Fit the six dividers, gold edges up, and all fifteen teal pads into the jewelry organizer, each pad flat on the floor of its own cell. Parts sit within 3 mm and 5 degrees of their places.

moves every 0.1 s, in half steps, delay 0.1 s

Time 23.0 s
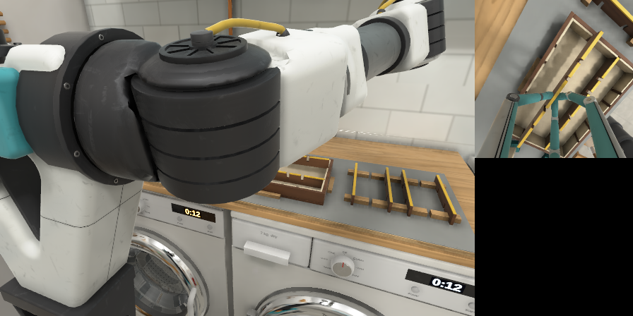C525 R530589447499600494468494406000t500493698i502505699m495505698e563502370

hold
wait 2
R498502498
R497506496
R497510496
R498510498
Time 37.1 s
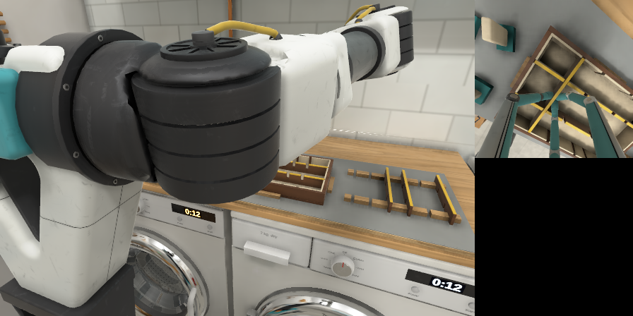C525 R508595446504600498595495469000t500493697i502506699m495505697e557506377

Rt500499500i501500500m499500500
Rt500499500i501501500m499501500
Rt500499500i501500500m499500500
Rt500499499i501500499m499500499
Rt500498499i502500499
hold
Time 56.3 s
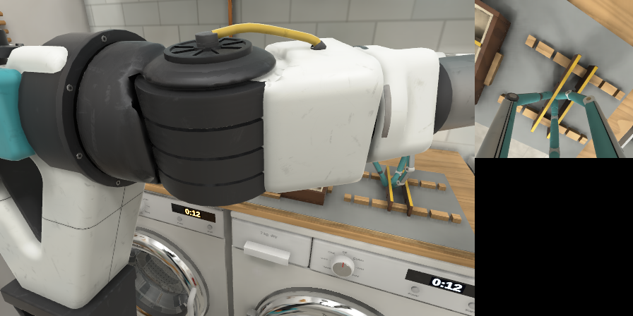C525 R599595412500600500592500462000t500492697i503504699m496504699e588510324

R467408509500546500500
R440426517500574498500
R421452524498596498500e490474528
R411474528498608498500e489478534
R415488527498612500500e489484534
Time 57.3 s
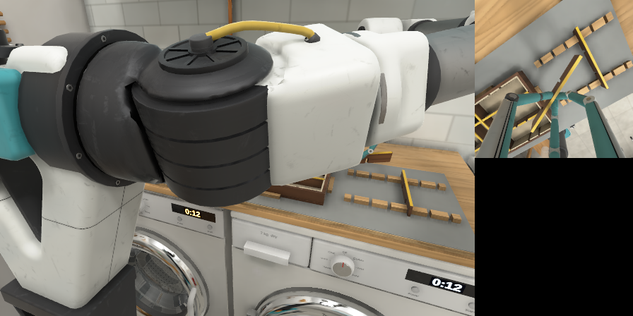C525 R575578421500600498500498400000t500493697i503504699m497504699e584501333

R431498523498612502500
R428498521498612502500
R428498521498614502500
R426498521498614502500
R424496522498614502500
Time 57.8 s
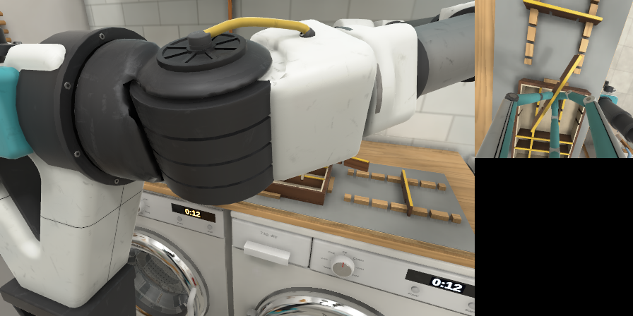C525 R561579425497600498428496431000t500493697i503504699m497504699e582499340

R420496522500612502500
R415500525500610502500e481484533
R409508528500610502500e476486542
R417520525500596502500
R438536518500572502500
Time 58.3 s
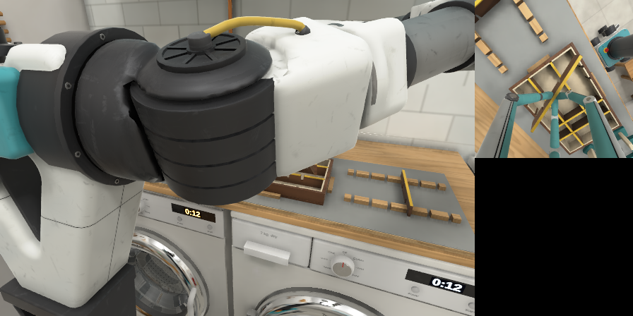C525 R544579431495600501400495505000t500493697i503504699m497504699e578496347

R467540507500544502500
R486528500500522502500
R494510499
hold
hold
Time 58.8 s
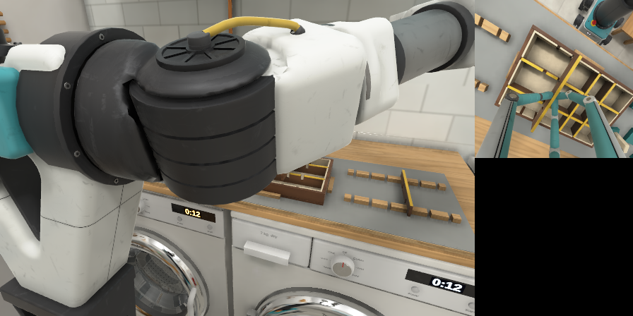C525 R537585434495600502408494538000t500493697i503504699m497504699e576498351

hold
R500500498503500506500
R504502497505498509500
R504504497505498509500
R502504498
R498504498
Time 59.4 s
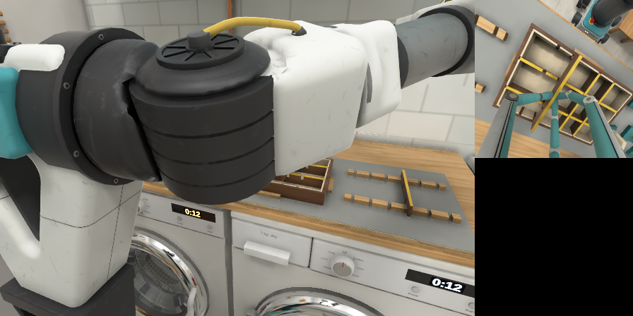C525 R537586433491599504408490537000t500493697i503504699m497504699e578499349

R496504499
R498504498
R498504498
R498506498
R498508498
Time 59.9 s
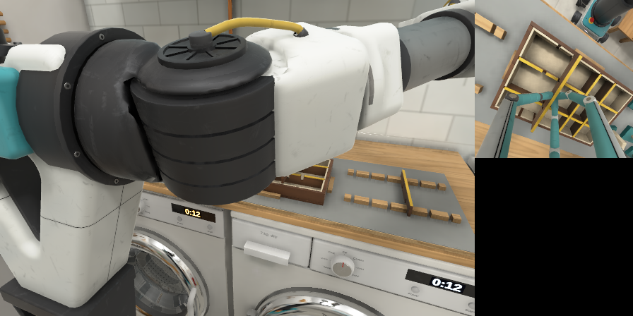C525 R537587433490599505408489537000t500493697i503504699m497504699e578500349

R498506498
hold
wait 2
R498498498
R498502500
R498506500500500502500
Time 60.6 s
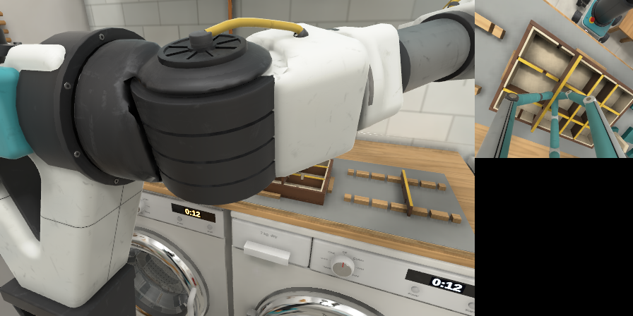C525 R537589433490599505408489537000t500493697i503504699m497504699e578501349

R498510500
R498510498
R498510498
R496510499
R496512499
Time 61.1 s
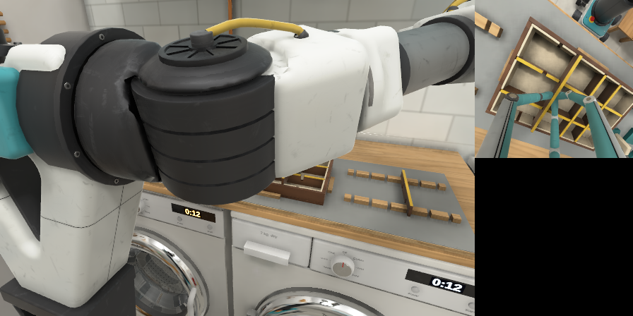C525 R537591434489599505408488537000t500493697i503504699m497504699e578502349

R496512499
R498512498
R498510498
R498510498
R498510498
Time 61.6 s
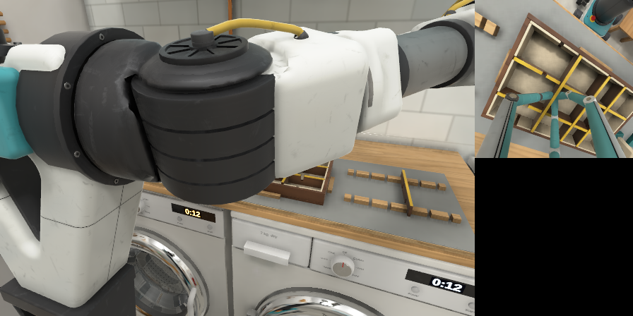C525 R537594434489599505408488537000t500493697i503504699m497504699e578504349

hold
hold
R498498498
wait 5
Ri452469462m550468461
Ri453469462m549468461
Rt500538480i455470464m547470463
Rt500519492i478484486m523484486
Rt500499500i503500500m497500500
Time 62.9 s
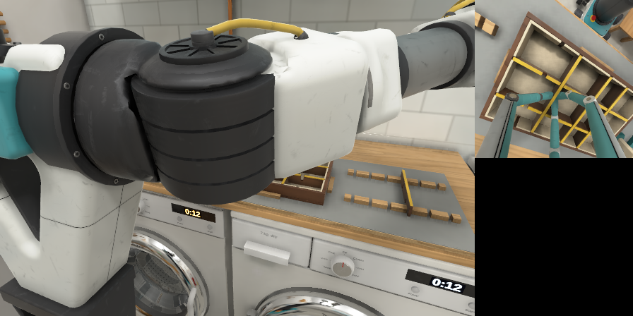C525 R537595433489599505408488537000t500493697i503505699m496504699e578504349

Ri505500500m495500500
Rt500499499i505500500m495500500
Rt500499500i504500500m496500500
Rt500498500i503501500m497501500
R498484498i501501500m499501500
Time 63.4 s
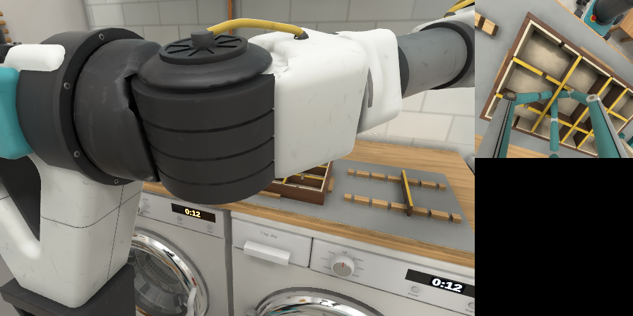C525 R537595433489599505408488537008t500489697i508506699m491506699e578504349

R498464498t500498500
R515442494t500491501i509504500m492504500
R544428483500500498500t500491501
R582436469497502496500t500494501i507502500m493502500
R613454460497502494500t500500501
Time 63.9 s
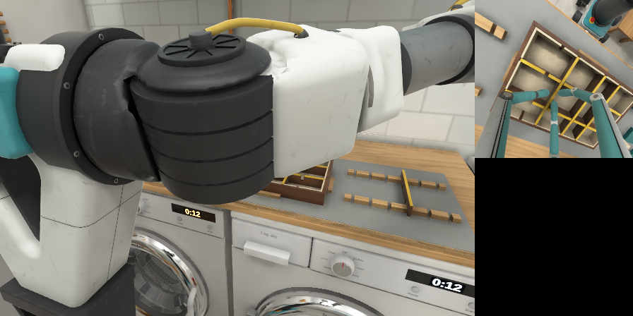C525 R540588433489599505408488537025t500480698i516510699m484510699e579501347

R632478453497502492500t500501501
R640490450497500492500e524506436
R642496448497500492500m501500500e521506440
R640496448497500492500e518506445
R640496448497502490500e515506451
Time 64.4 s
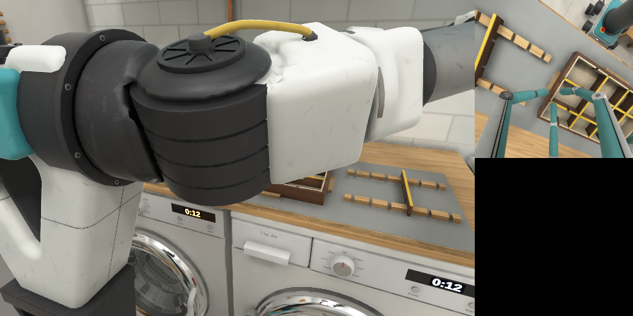C525 R567583423493600503408493538028t500480699i518510699m481510699e585501333

R640498450497502490500
R640500450
R638504450497500492500
R615516458
R576530470497500494500
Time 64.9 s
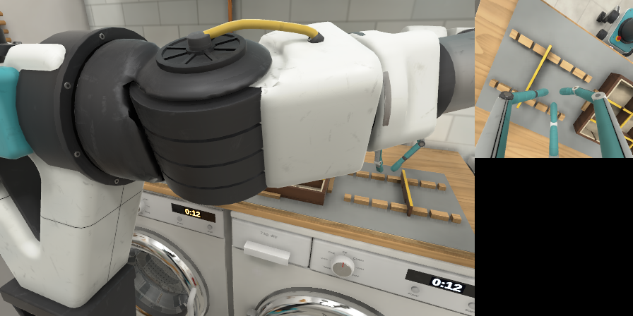C525 R597583413498600501408498539028t500480699i518510699m482510699e587503323

R540532484
hold
Rt500499500
R498498498
hold
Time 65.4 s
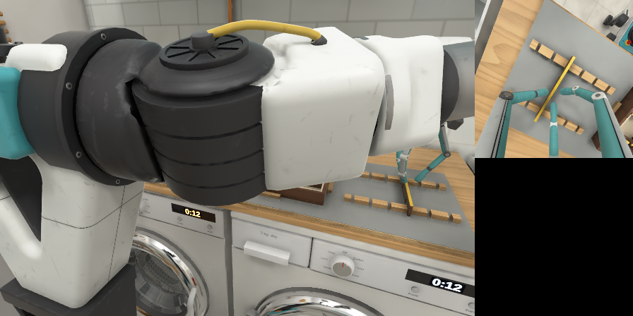C525 R608588409500600500408500539028t500480699i518510699m482510699e588505322

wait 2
R496498499
R496508499
R496518499
R496532499
R496538499t500502500i498499500m502499500
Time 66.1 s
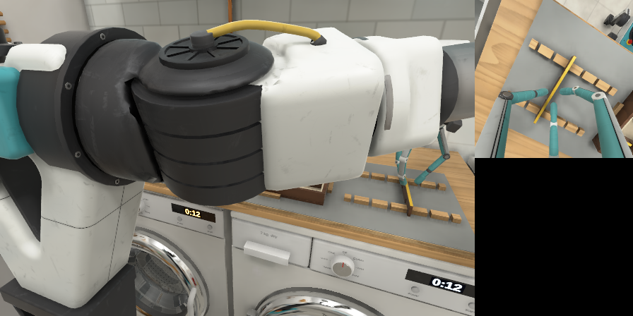C525 R608590409500600500408500539028t500479699i518510699m482510699e588506322

R496534499t500504500i496498500m504498500
R498524498
Rt500504500i496498500m504498500
Rt500504500i497498500m504498500
Rt500504500i497498500
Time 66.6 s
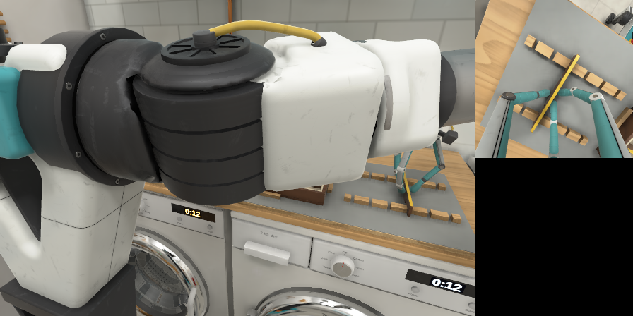C525 R608596409500600500408500539018t500484699i513508699m487508699e588508323

Rt500504500i497498500m504498500
Rt500504500i497498500m503498500
Rt500504500i497498500m503498500
Rt500499500i496498500m499500500
Rm499500500
Ri496497500
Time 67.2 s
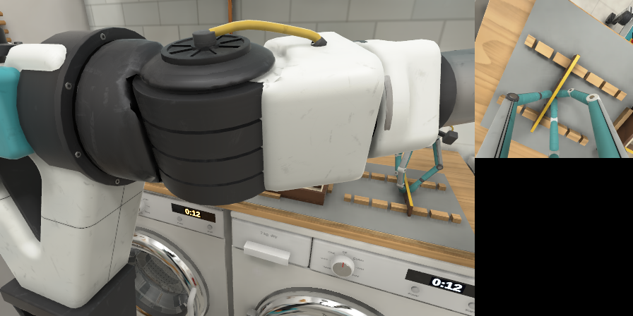C525 R608596409500600500408500539008t500489700i509506699m491506699e588508322

Ri496497500
Ri496497500
Rt500508497i491494495m510494496
R496488499t500525489i471482482m530483484
R496468499t500539480i456473467m545474469
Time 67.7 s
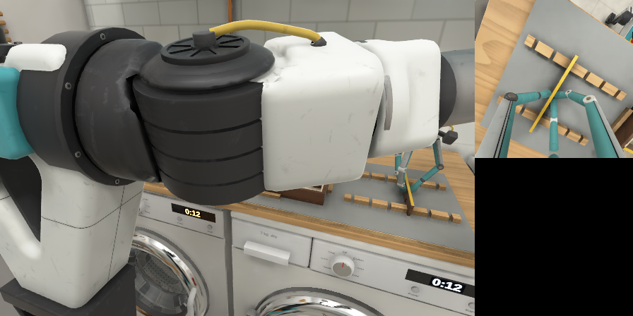C525 R608596409500600500408500539004t500488699i503504699m492505699e588508322

R492440501502492500500t500542477i452470462m548472465
R486414502502478500500e496468499
R467410509500454500500t500539480
R442426517500426500500i453469463
R423452524498404500500
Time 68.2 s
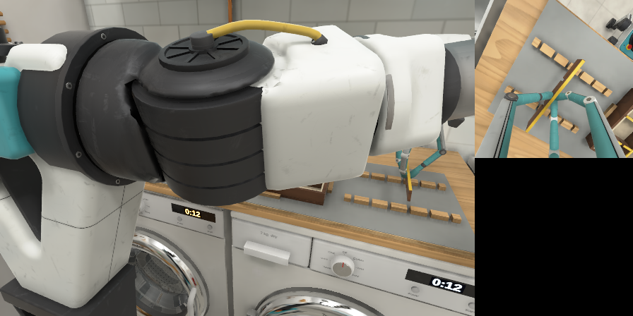C525 R606585409500600501404500528000t500492696i501504698m495504697e588503321

R417474525498392502500
R419486525498390502500
R423494524500388502500
R425496524500388502500e494500525
R428498521500388502500e492494528
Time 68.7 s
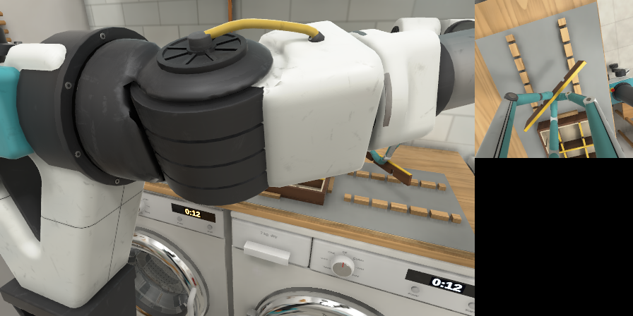C525 R590579415499600499410499456000t500492696i500505698m494504697e586501326

R428498521498388500500e491494532
R430496521498388500500
R430496521498388500500
R430498521500390500500
R428498521500390500500
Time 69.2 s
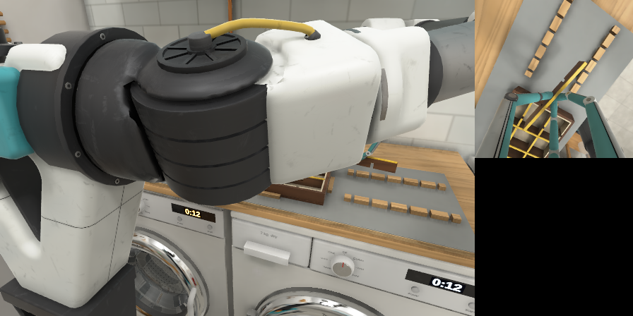C525 R576579420500600498471498404000t500492696i500505698m494503697e585500332

R426496521500388500500
R424496522498388498500e484496541
R420498522498388498500e484494539
R415502525498390498500e480492543
R409508526500390498500
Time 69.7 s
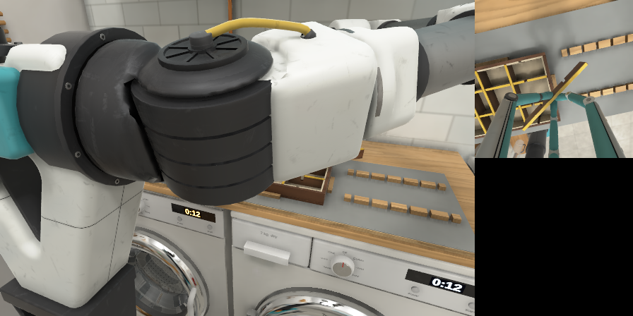C525 R561579424502600497549496413000t500492696i500505698m494503697e582500340

R419522525500404498500
R440538517500430500500
R467540507500458500500
hold
R494510499500492500500
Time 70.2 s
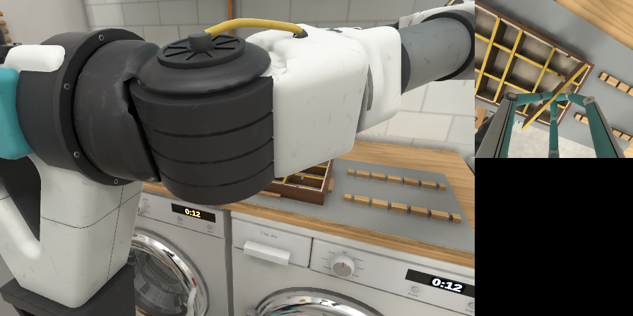C525 R547584429505600498591495458000t500492696i500505698m494503697e578501349

hold
hold
hold
hold
hold
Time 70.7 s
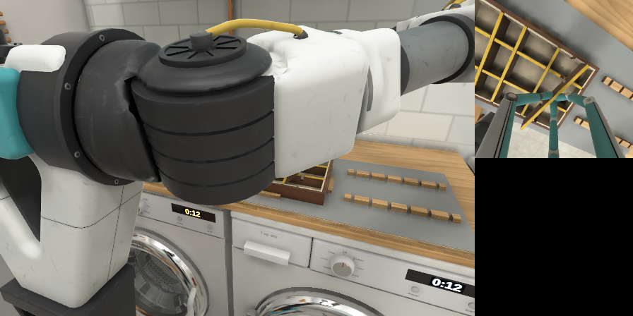C525 R547586429504600499592495461000t500492696i500505698m494503697e578502349

R498498498500486498500
R499502496499462494500
R499506494499448492500
R499508494499460494500
R497508496
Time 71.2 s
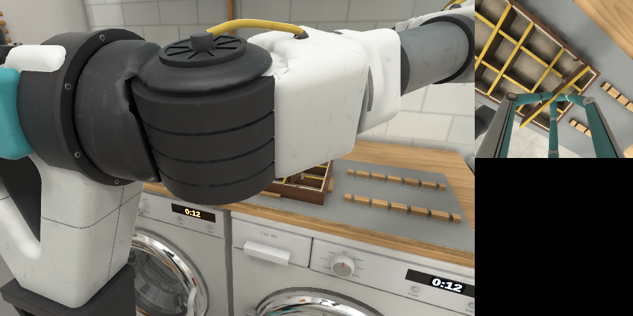C525 R547586429507600499597493477000t500492696i499505698m493503697e578502349

R498506498500494498500
R498504498
R498504498
R498508498
R498512498
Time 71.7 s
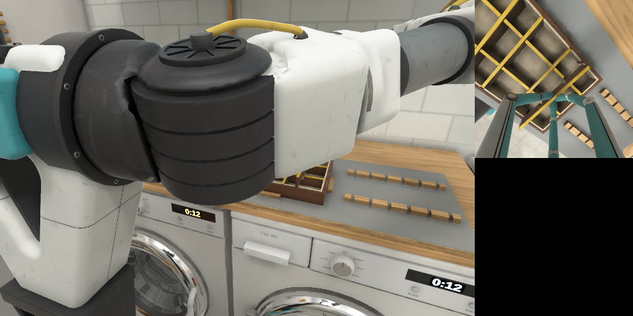C525 R547588429509600500599491485000t500492696i499505698m493503697e578502349

R498498498
hold
hold
hold
hold
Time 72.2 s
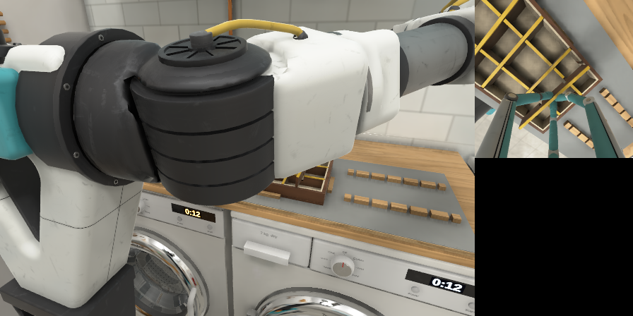C525 R547588429509600499599491485000t500492696i499505698m493503697e578502349

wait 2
R496502499
R496508499498500500500
R496512499
R496514499
R498498500500500500500
R498498498
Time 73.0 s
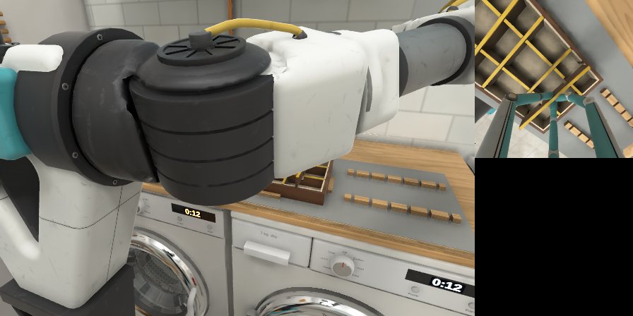C525 R547588429508600499599492485000t500493696i499505698m493503697e578503350

hold
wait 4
R496502499
R496508499
R496512499
R498514498
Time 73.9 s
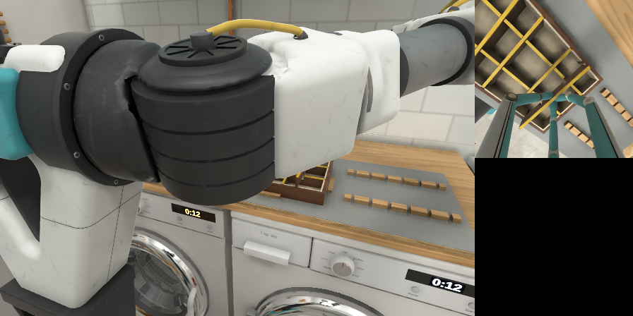C525 R547588429508600499599492485000t500493696i499505698m493503697e578503350

R498498500
hold
hold
hold
hold
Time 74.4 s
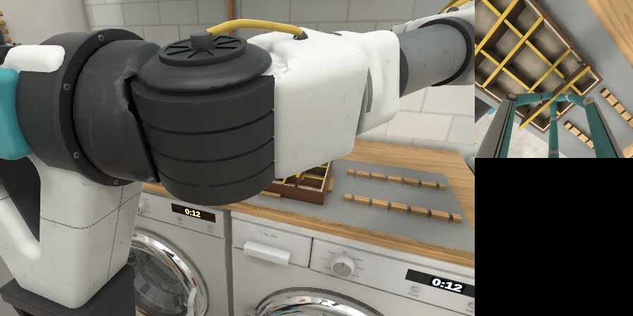C525 R547588429508600499599492485000t500493696i499505698m493503697e578503350

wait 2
R497502496
R495508497500500498500
R495512497
R498514498
R498498500500500500500
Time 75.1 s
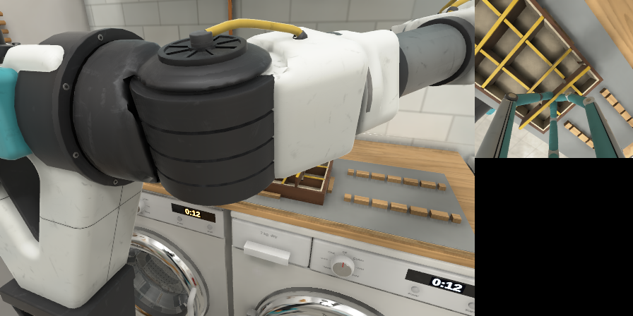C525 R547588429509600499599491485000t500493696i499505697m493503697e578503350

R498498498
hold
hold
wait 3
R497502496
R499506496
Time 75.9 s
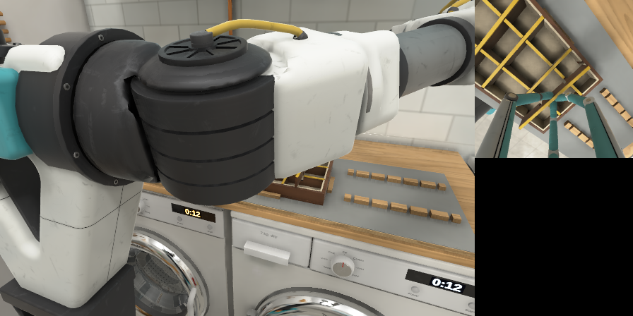C525 R547588429509600499599491486000t500493696i499505698m493503697e578503350

R499512496
R500514498
R500516498498500500500
R498498498
Ri456469464
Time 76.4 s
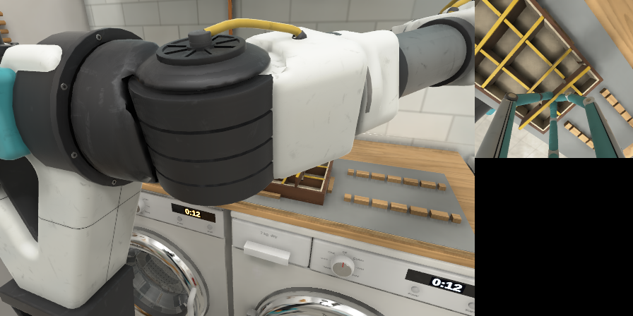C525 R547588429509600499599491485000t500493696i499505697m493503697e578503350

R500498498500500500500
hold
hold
hold
R498502498
R498506498
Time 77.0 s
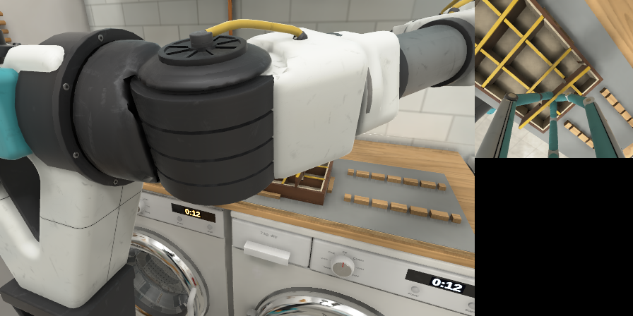C525 R547588429508600499599492486001t500493696i499505697m493503697e578503349

R498510498
R498514498
R498516498
R498498500
hold
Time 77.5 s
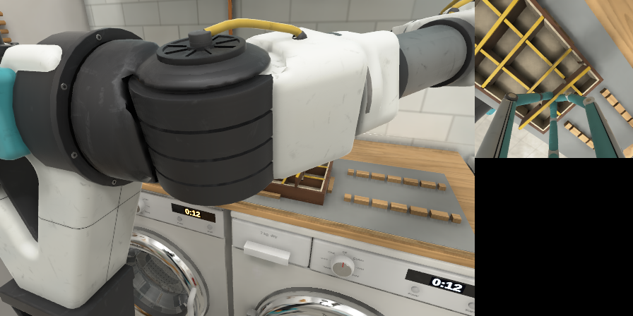C525 R547588429508600499599492486001t500493696i499505697m493503697e578503349

hold
hold
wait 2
R498500498
R497506496500502500500
R497510496
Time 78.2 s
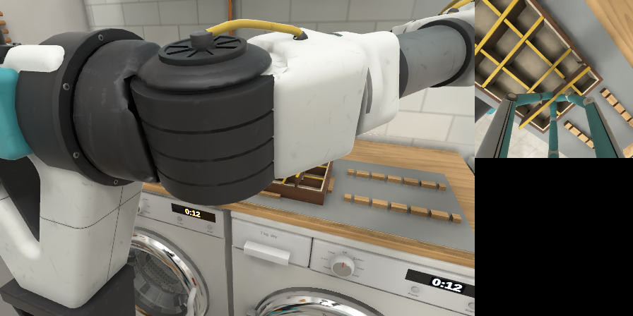C525 R547588429508600499599491486001t500493696i498505697m493503697e578503350

R499514496
R500516498
R498498498
hold
hold
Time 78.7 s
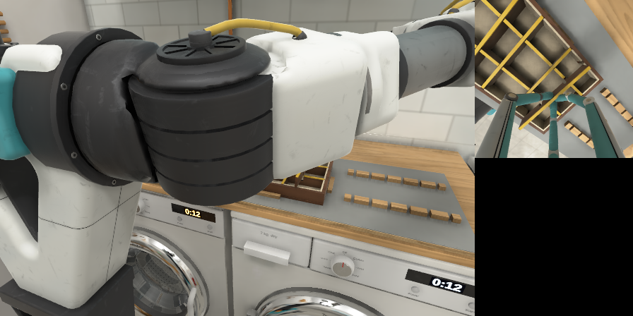C525 R547588429508600499598492485001t500493696i499505697m493503697e578503349

hold
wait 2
R498500498
R498504498
R498510500
R498514500
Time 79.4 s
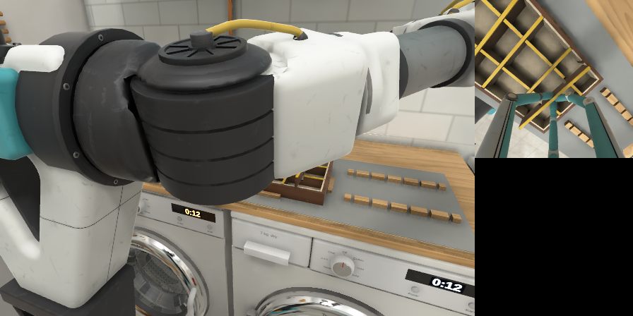C525 R547588429508600499598492485001t500493696i499505697m493503697e578503349

R498516500
R498498500
hold
hold
hold
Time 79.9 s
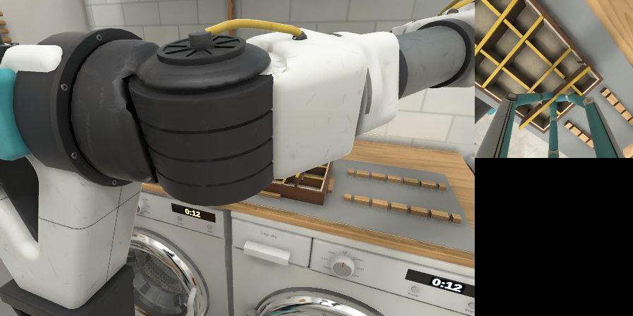C525 R547588429508600499598492485001t500493696i498505697m493503697e578503350

hold
hold
R498500498
R500504498502498498500
R500510498
R500512498
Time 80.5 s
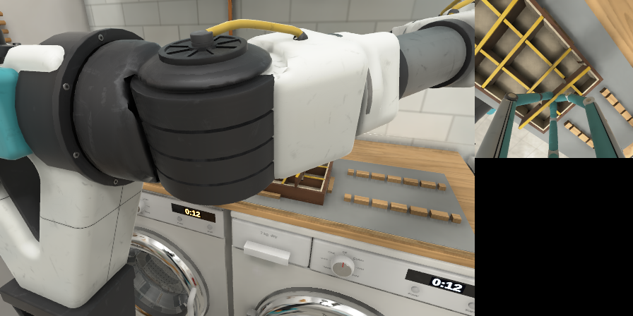C525 R547588429509600499599491485001t500493696i498505697m493503697e578503349

R500516498
R498498500
R500498500
hold
hold
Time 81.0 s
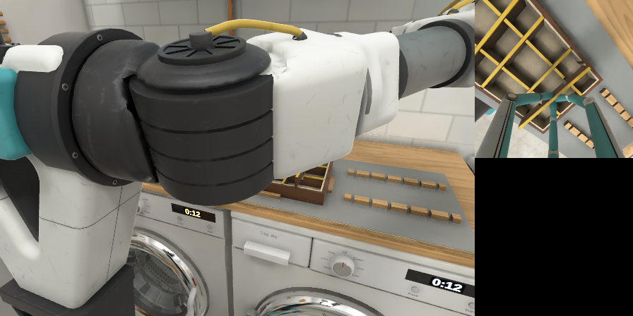C525 R547588429509600499599491486001t500493696i498505697m493503697e578503349

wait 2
R500496498
R500494498
R498492502502494500500
R497492509502488500500
R495492509502488500500
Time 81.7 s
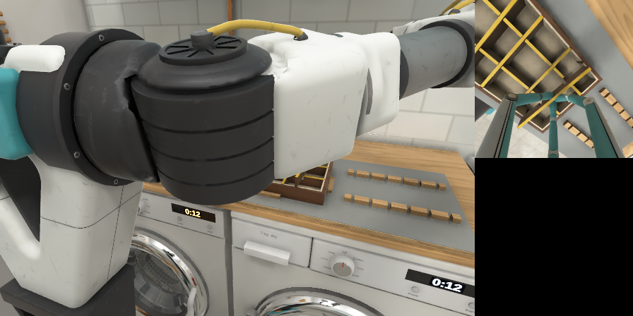C525 R547588429509600499599491486001t500493696i498505697m493503697e578503349

hold
hold
hold
R498498498501492504500i463468468m553477465
R498496500501486506500m554478465
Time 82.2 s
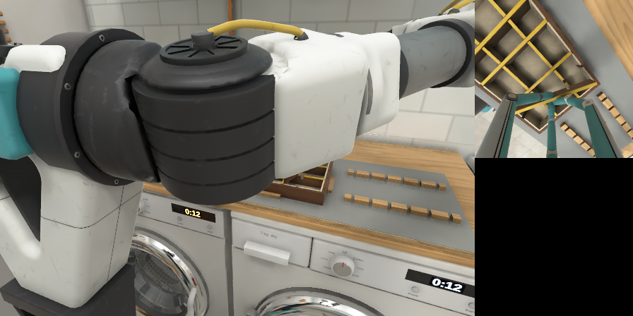C525 R547587430509600501599491492005t500493696i491506695m490499698e578503350

R498496500501486506500
hold
R496498499t500533482i477470475m555484466
Rt500512496i497483495m520501493
Rt500508499i503487502m516503498
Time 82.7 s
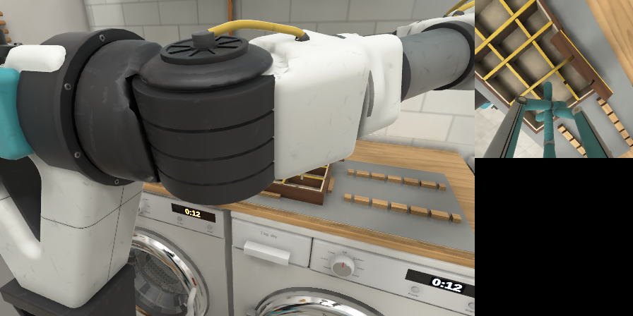C525 R547587430506600502600494499055t500523681i457490672m524474675e579504348

Rt500506500i506488503m514504498
Rt500473516i544510524m475526519
Rt500474515
hold
hold
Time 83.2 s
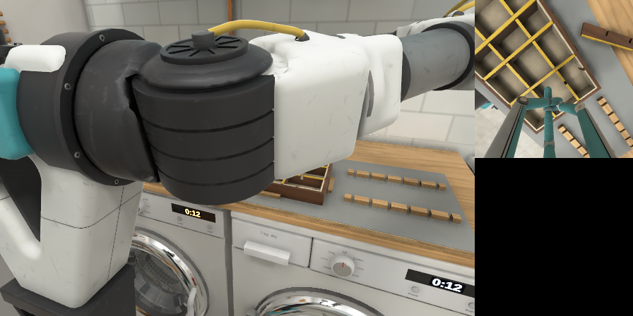C525 R547587430506600502600494499016t500509695i480500692m503485695e579504348

hold
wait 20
R498480498500502500500t500490503i519501506m497512503
R498464498500508502500t500479504i528506507m488518504
R498452500499528504500t500468503i540513506m476524503
R500454500499548508500t500464502i542514505m474527503
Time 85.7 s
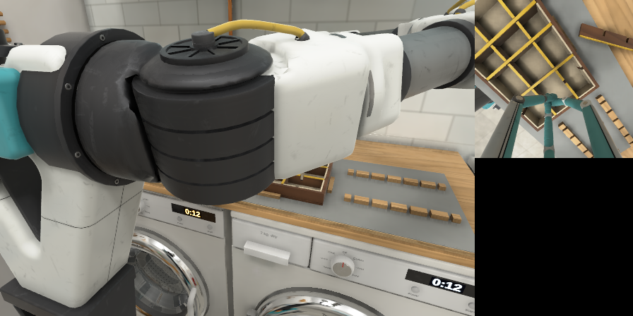C525 R547584430505600501600495496003t500495699i497505697m490493699e579503348

R500460500499554508500m484515499
R500468498499548508500m494507500
R498478498499530506500t500498500
Ri501500500
R498494500500504500500
